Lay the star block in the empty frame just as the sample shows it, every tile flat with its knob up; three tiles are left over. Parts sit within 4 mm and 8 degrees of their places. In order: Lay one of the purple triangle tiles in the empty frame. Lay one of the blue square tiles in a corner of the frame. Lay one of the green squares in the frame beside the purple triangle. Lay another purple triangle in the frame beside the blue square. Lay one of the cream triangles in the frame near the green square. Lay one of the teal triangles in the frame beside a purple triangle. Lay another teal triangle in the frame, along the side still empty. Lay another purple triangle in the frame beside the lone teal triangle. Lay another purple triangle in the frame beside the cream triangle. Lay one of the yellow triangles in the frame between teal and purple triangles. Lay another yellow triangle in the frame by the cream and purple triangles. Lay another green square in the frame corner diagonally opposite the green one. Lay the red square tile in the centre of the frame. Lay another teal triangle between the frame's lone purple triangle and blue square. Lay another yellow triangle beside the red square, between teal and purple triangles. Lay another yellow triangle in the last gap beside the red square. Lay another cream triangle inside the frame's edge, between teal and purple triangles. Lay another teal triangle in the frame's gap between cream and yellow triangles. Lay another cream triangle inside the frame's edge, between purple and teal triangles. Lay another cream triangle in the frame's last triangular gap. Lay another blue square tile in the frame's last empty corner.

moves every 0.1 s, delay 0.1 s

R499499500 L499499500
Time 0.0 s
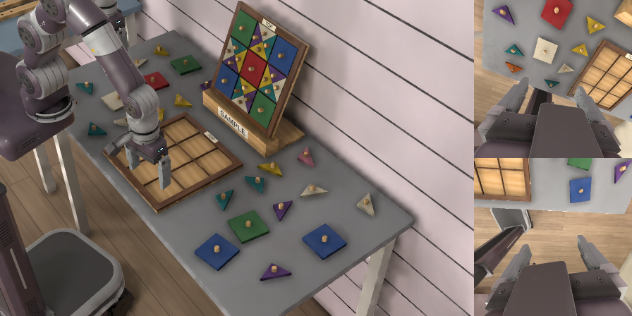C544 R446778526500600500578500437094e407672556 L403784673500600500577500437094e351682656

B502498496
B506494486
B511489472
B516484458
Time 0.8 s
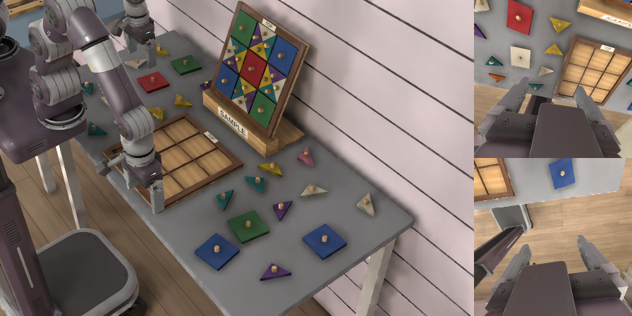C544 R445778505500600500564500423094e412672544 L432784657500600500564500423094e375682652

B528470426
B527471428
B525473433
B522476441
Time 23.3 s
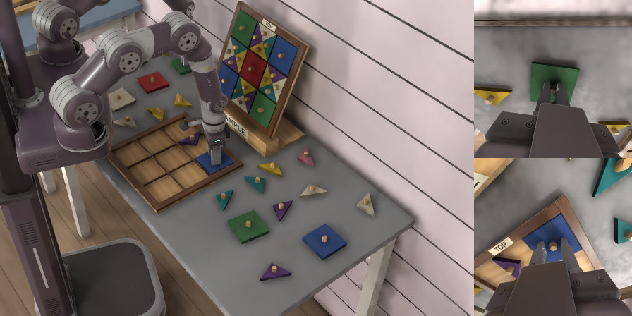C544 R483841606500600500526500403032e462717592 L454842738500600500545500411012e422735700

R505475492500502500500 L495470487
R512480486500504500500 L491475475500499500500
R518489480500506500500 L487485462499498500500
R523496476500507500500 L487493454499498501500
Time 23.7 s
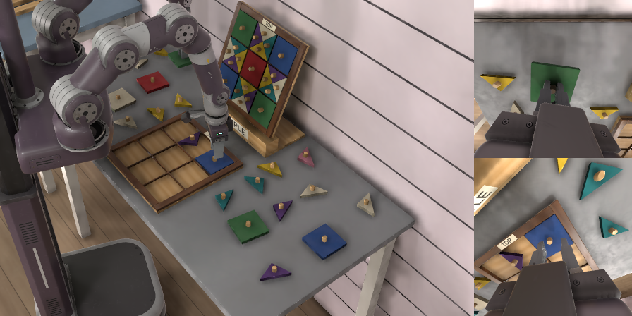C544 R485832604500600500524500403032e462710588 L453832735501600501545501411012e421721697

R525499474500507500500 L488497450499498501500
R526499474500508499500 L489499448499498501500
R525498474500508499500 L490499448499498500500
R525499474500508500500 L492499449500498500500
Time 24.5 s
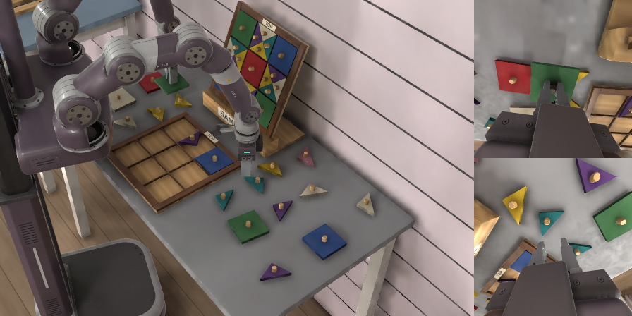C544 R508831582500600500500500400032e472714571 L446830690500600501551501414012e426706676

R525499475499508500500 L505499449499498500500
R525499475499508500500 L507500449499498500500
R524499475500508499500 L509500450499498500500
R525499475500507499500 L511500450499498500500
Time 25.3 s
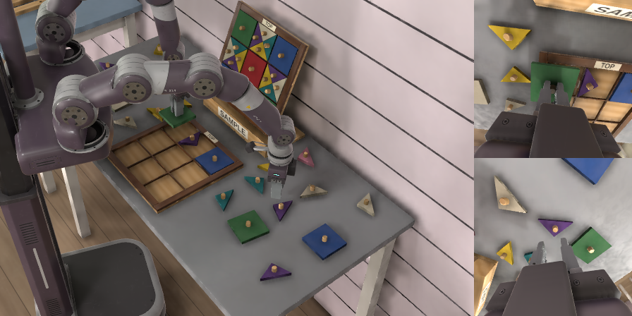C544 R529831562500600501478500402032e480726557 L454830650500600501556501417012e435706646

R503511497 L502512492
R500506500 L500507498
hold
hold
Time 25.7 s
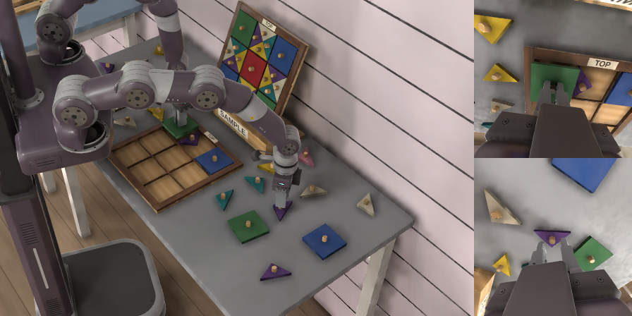C544 R533837558500600500475500403032e481732556 L456836643499600500557500418012e437711643

hold
hold
hold
hold
R498498502 L499499501
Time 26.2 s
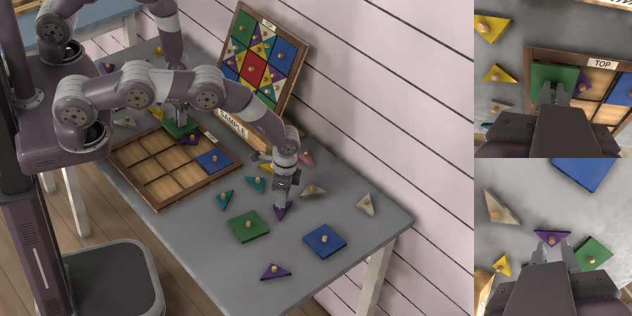C544 R532837558500600500475500403032e481732556 L456836643500600500557500418012e437711643

hold
L499500501
hold
L499499501
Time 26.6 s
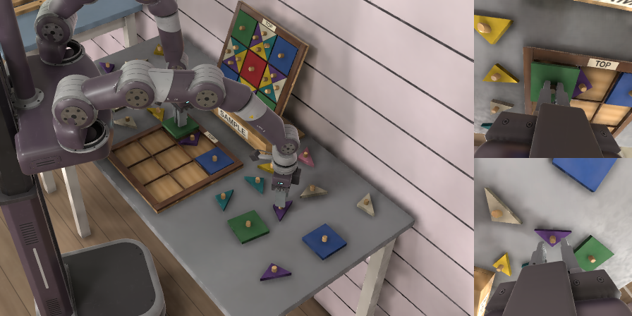C544 R532837559500600500475500403032e481732556 L456836644500600500557500418012e438711643

R499500501 L499499501
R499503501 L499501501
R499506501 L499504501
R499509501 L499506501
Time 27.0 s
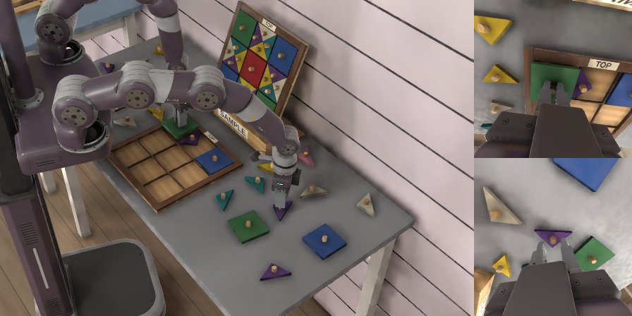C544 R532837559500600500475500403032e481733556 L456836644500600500557500418012e438711643

R499510501 L498506500
R499509501 L498506500
R499506500 L499506500
R498505500 L499505501
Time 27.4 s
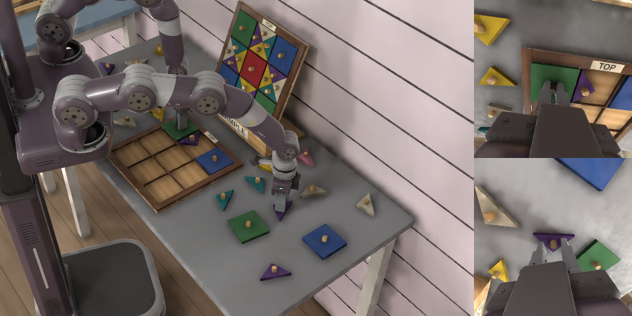C544 R532842559500600500475500403032e481737556 L456840644500600500557500418012e439714643

hold
R499500501 L499500500500500499500
hold
hold
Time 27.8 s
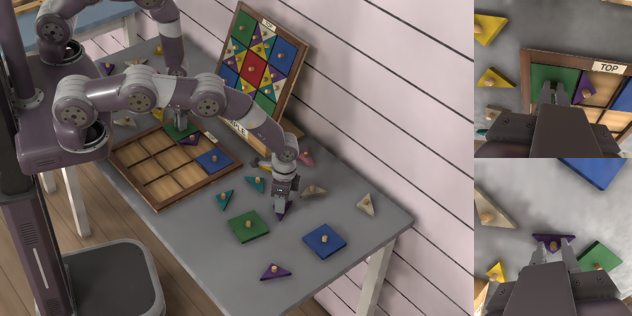C544 R532844559500600500475500403032e481738556 L456841644500600500557500418012e439715643

R499499500500500500468 L499500500500500500519
hold
hold
hold
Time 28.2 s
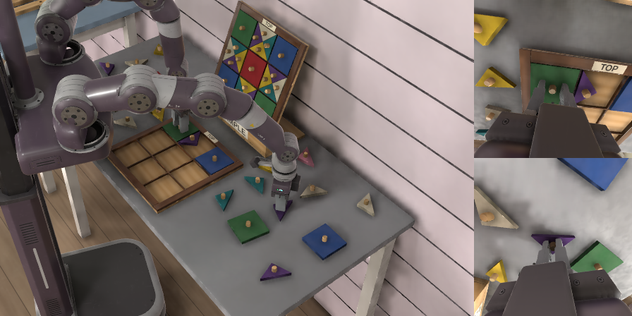C544 R532844559500600500475500403013e481739556 L456841644500600500557500418031e439716643

R499498500 L499499501
R498492500 L499493501
R498484501 L498485501
R495475503500499500500 L496479505
R490470505500496500500 L493475512500501500500
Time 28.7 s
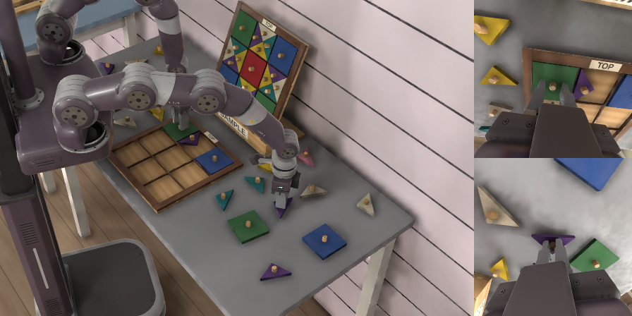C544 R532841559500600500475500403013e481735556 L456838644500600500557500418031e438713643

R482475510500491501500 L487480525
R474484515500487501500 L481489537500502500500
R469492519500485501500 L477496545500503500500
R467497520500483501500 L476499548500503501500
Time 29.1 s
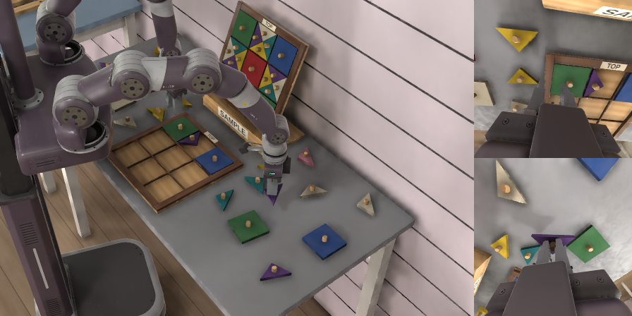C544 R525831563500600500487500401013e478722559 L451830654501600500556499417031e433705651

R466499520500482500500 L475500550500503501500
R466499520500483500500 L475500549501503500500
R466499520500483501500 L474500549501503500500
R466499519500483501500 L474500549500503500500
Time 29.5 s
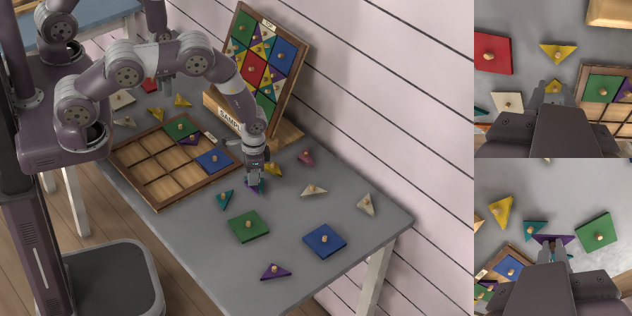C544 R509830573501600500516500401013e474714565 L439830678500600500551499414031e427704668

R467500519500482501500 L476499550500503500500
R467500519500482500500 L475499550501503500500
R466500519501483500500 L475500550501503500500
R466499519501483501500 L475500550501503501500
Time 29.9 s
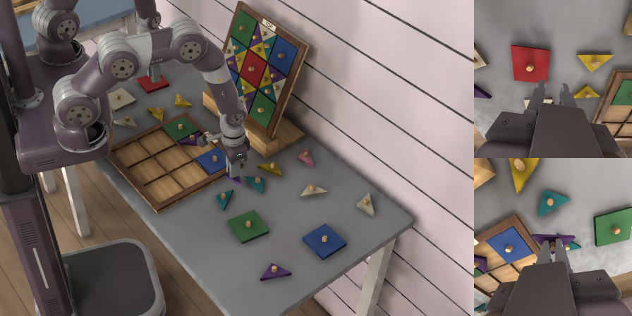C544 R495830581501600499541499409013e469709572 L429830699501600499547499412031e416705684

R467499519500483501500 L475500549501503501500
R466500519500482501500 L475500549
R467500519500483500500 L475500549501502500500
R468501518501483500500 L476501548501503500500
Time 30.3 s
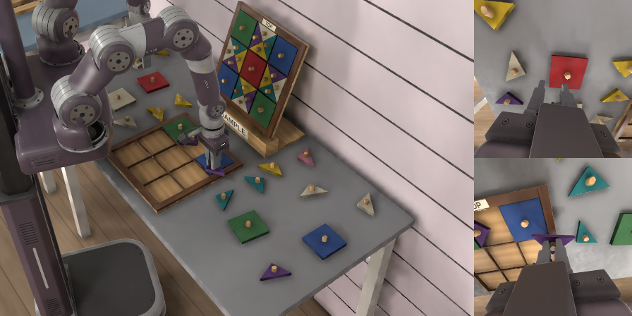C544 R481831589500600499564499423013e463706579 L418830721501600499544499410031e406707696

R472506515501486501500 L479506542501503501500
R479511511500489501500 L484511531502502501500
R487513506500493500500 L491512518
R495512502 L496511508501501500500
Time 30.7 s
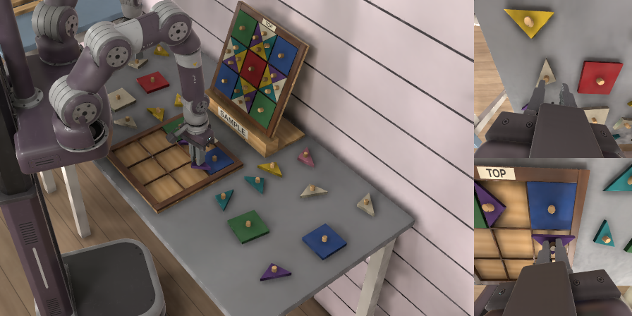C544 R470834595500600499577500437013e458707587 L410833737500600499541499409031e398713705

R498507500 L499507501
R499502499 L499502500
hold
L499499499
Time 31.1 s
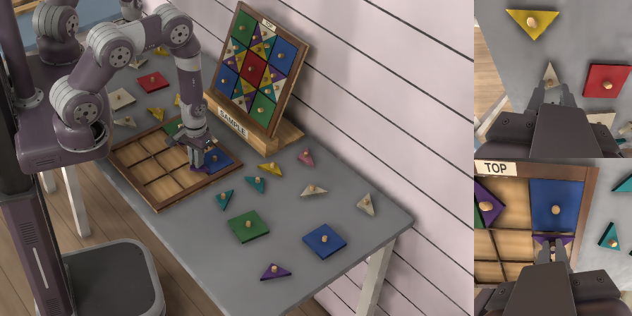C544 R469837596500600500578500437013e459710589 L409836738500600500540500408031e397717707

hold
hold
R500500498 L500499498
R501500497 L500498497
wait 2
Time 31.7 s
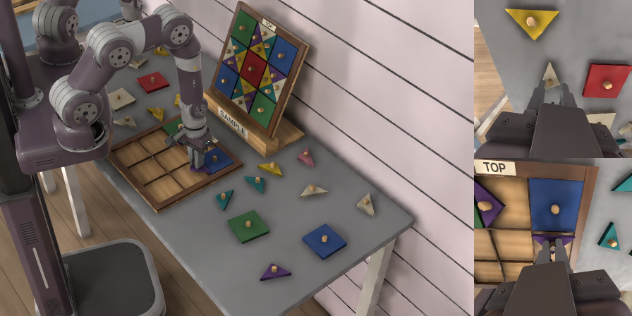C544 R470837595500600500578500437013e459710588 L409836738500600500540500408031e397717707

hold
R499501499 L498503502
R499503499 L496506503
R499505499 L496508502
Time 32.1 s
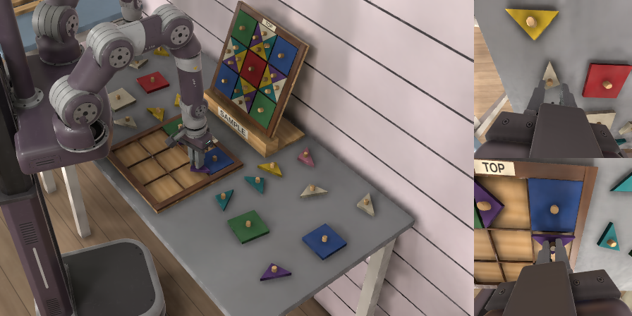C544 R470837595500600500578500437013e459711588 L409837738500600500540500408031e397717707

R499506499 L498509501
R499506499 L499509500
R500506499 L499508500
R500505499 L499505499
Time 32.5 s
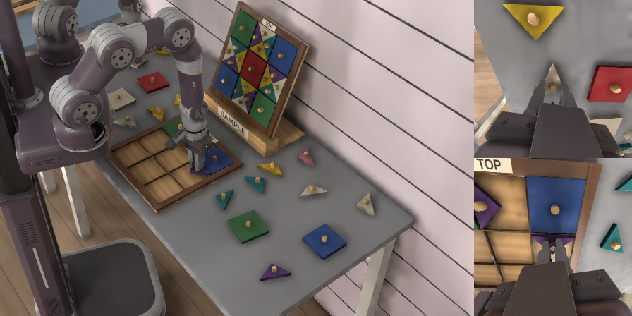C544 R469840595500600500578500437013e460713589 L408841739500600500540500408031e397721708

R500503499 L500503499
hold
hold
hold
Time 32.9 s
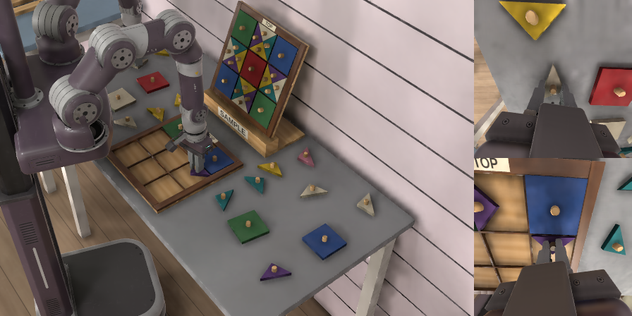C544 R469841595500600500578500437013e460715589 L408843739500600500540500408031e397723709

R499500499500500500519 L499499499500500500468
hold
R500500499
hold
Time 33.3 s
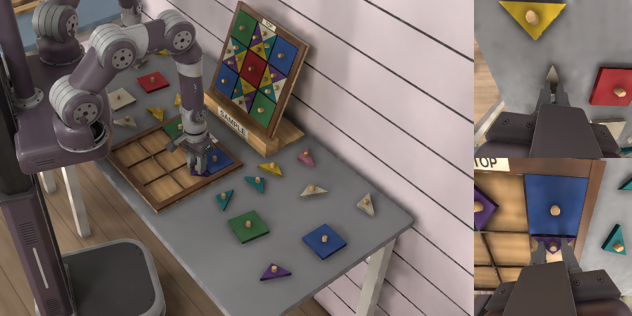C544 R469841595500600500578500437032e460715589 L408843739500600500540500408013e397723709

R499495499 L500494498
R499488499 L500486498
R501481498501501500500 L500478495500499500500
R504475497 L501471488500498500500
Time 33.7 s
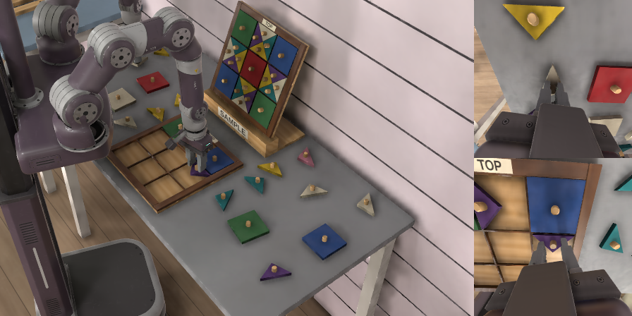C544 R470838595500600500578500437032e459713589 L408839739500600500540500408012e397721708

R509478496500503500500 L505473476500497500500
R517486495500505500500 L508481462500496500500
R521494494500506501500 L510491451499495501500
R523498493500506500500 L512497446499494500500
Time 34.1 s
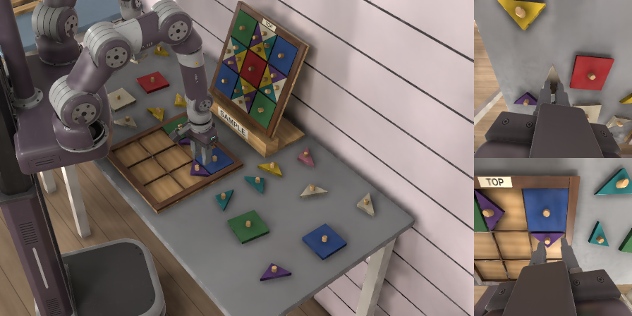C544 R475831594500600500574500433032e459706585 L411830727500600501545501411012e399709702

R524499493500506500500 L512499444499493500500
R523499493500506500500 L511499444499493500500
R523499494500507499500 L511499444500493500500
R523499493500507499500 L511499444500493500500
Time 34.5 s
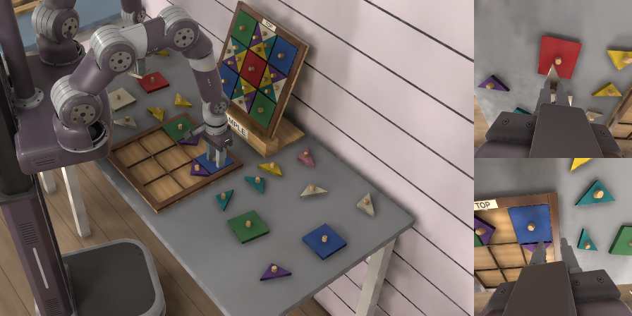C544 R485830592499600500568501426032e463707581 L417830703500600501554501416012e407705692

R524499493500506500500 L511499444499494500500
R523499493500506500500e504505496 L511499444500494500500e529498468
R524499494500507499500 L511499444500493500500
R524499494500507499500 L512499446499493500500
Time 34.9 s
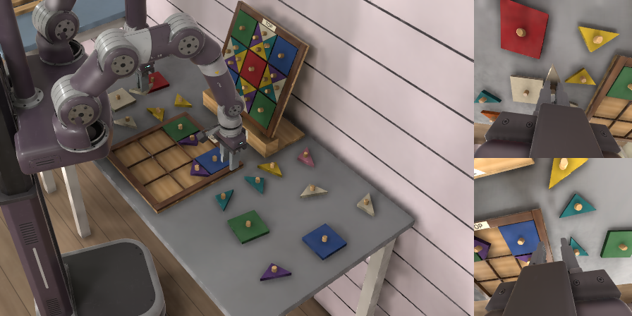C544 R496830589500600500560500420032e467710578 L423830679500600501562501421012e418703678

R523499493500507500500 L511500446499494500500
R523499494500506500500 L512500445499494499500
R523500494500506499500 L512500445499493499500
R523500494500506499500 L512500446499493499500
